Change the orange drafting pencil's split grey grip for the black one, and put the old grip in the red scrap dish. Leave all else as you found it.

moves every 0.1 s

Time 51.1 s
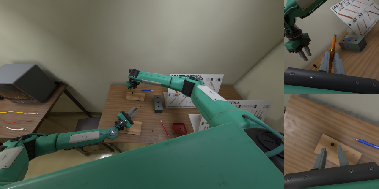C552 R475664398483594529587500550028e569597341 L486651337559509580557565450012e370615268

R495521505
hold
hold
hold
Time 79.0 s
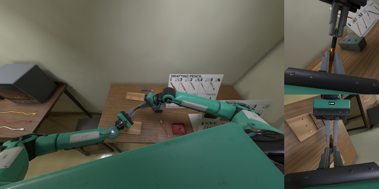C552 R495642337428569507440432543010e622611303 L485651338559510580557565450012e369615268

R499498499462536504500
R500499499461536504500e494514491
R500499499461537504500
R500499500462537504500
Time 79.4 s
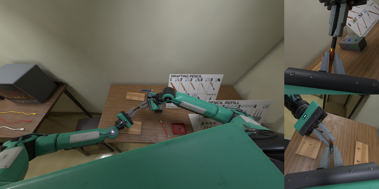C552 R495642337428569507483473595010e620617299 L486651338559510580557565450012e369615268

R499499500464535504500
R499499500472527503500
R499498500481519502500e484525483
R498498500485515502500e459552460
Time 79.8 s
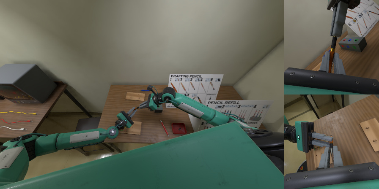C552 R495642338428569507521512597010e615626293 L485651338559509580557565450012e369615268

R499498500486515502500e432568442
R500499500486515502500e415562439
R500499501486514502500e411545449
R500500501488513501515e418529461
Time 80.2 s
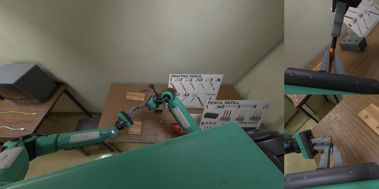C551 R495642338427568507542537583010e582651269 L486651338559509580558565450012e370616268

R501500501493508501510e449514479
hold
R500499499500500500500
R500499499503498499500
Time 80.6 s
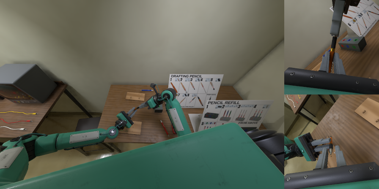C552 R495642338427568507548543577020e570654263 L486651338560510580557565450012e369615268

R500499499517485498500
R500499499531471497500
R501499499537465496500
R500499499538463496500
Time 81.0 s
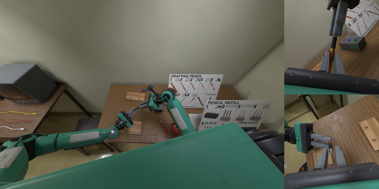C551 R495642338428569508517507598020e581651268 L486651338560509580557565450012e369615268

R500499498538463496500
R500499499539464497500
R500499499539464497500
R500499498538464496500
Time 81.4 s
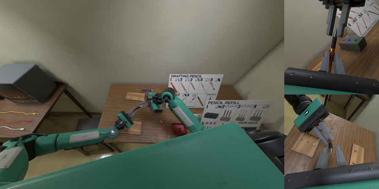C552 R495642338428569507463452580020e595645276 L486651338560509580557565450012e369615268

R501499499538464496500
R501499499538464497500
R500499499538464497500
R500499499539464496500
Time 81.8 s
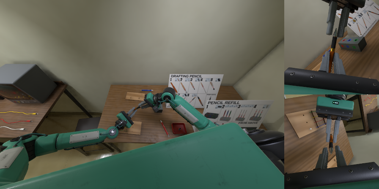C552 R495642338428569507432427513020e606637284 L485651338560509580557565450012e369615268

R500499499539464496500e515483514
R500499498538464497500
R500499498538464497500
R500499499539464496500
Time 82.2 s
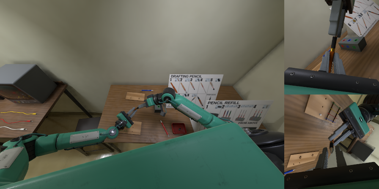C552 R495643338428568508443446438020e613629290 L486652338560509580557565450012e369615268

R500499499539464496500
R500499499538464496500
R500499499538464496500
R500499499538464497500
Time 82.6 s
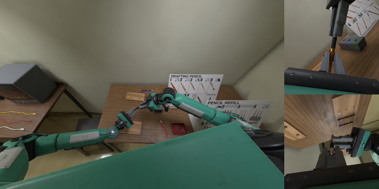C552 R495643338428569508488499401020e618621296 L486652338560509580557565450012e369615268

R500499499538464497500
R500499499539463496500
R500499499539464496500
R500499498538464496500
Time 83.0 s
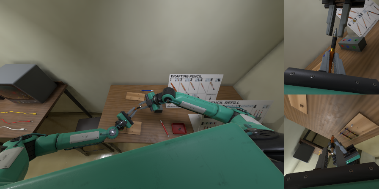C552 R495643338427568508541552425020e621614301 L486652338560509580557565450012e369615268

R500499498538464496500
R500499499538464496500
R500499499538464496500
R500499499538464496500
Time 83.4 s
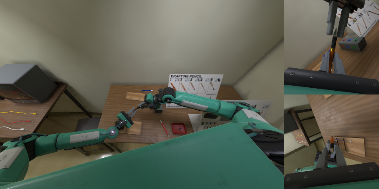C552 R495643338428569508568573494020e623608305 L485652338560509580557565450012e369615268

R500499499539463496500
R500499499539464496500
R500499499538464497500
R500499498536466497500
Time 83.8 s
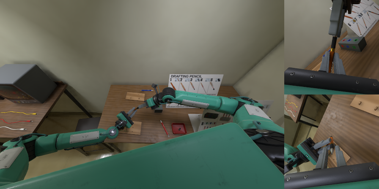C552 R495643338428569508558555560020e624602309 L485652338560509580557565450012e369615268

R500499499527475497500
R500499499517484498500
R499499499512489499500
R499500498511490499500e499487510
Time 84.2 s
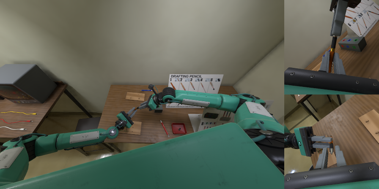C552 R495643338427568507532524592020e625599311 L486652338560509580557565450012e369615268

R498499498511490499500e499469521
R499499499511490499500e497455528
R501499499511490499500e495451527
R501499499511489498500e491452526
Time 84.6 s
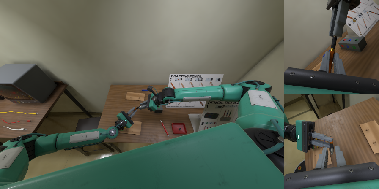C552 R494642338427568508519509598020e624582321 L485651338559509580557565450012e369615268

R501499498511488498500e488459522
R500500498507492499500e492476513
hold
hold
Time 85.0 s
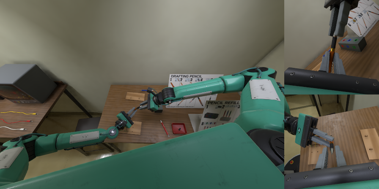C552 R495642337427568507506496600020e621571326 L486652338560509580557565450012e369615268

R500499499501500500480
hold
hold
hold
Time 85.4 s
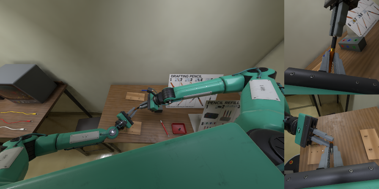C552 R495642338427568507506495600010e621571326 L486652338560509580557565450012e369615268

hold
hold
R500499498483515501500e498498502
R500499499467531503500e500506498
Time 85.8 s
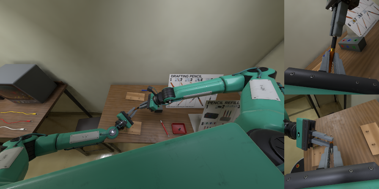C552 R495642338428569507522513597010e621571326 L486651338560509580557565450012e369615268

R499499499462536503500
R500499498462536504500
R500499498462536504500
R500499499462536504500
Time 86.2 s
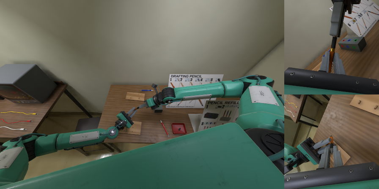C552 R495642338428569508562560550010e623579322 L486651338560509580557565450012e369615268

R499499499461536504500
R499499499462536504500
R499499499462536504500
R499499499462536505500
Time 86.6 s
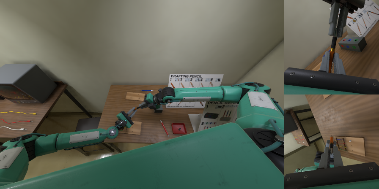C552 R495643338428569507565571473010e624586319 L485651338560509580557565450012e369615268

R500499499462536505500
R500499499462536504500
R499499499462536504500e499512494
R499499499462536504500
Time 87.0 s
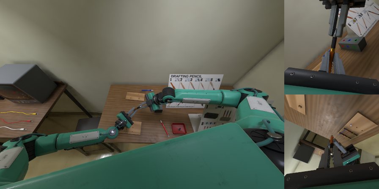C552 R495643338428569507528539412010e625592315 L485652338560509580557565450012e369615268

R499499499462536504500
R499499499462537504500
R500499499462537504500
R499499499462536504500e499511494
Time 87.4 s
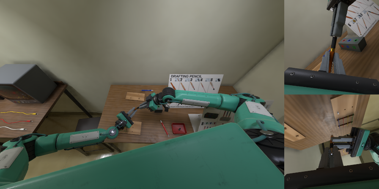C552 R495643337428569507474482405010e624598311 L486652338560509580557565450012e369615268

R499499499462536504500
R499498500462536504500
R500499499462537504500
R500499499462537503500
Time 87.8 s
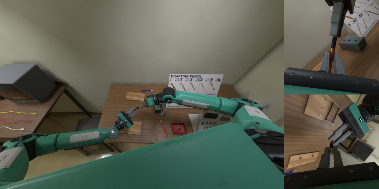C552 R495643337428569507436437456010e624604308 L486652338560509580557565450012e369615268

R499499499462536503500e496513494
R499499500462536504500
R499499500462536504500
R500499499462536504500
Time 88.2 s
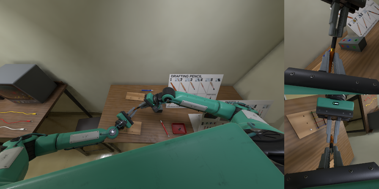C552 R495643338428569507437430533010e622610304 L485651338559509580557565450012e369615268

R500499499462537504500
R500499499461537504500e494514491
R499498499461536504500
R499499500461537504500
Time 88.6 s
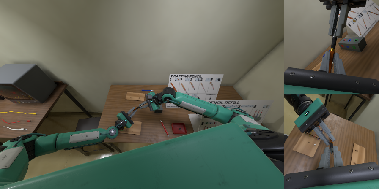C552 R495643338428569507476465591010e620616300 L485651338560510580557564449012e369615268

R499499499462537504500
R499499499463535504500e491516490
R499499499471527503500
R499498500480519502500e484524484
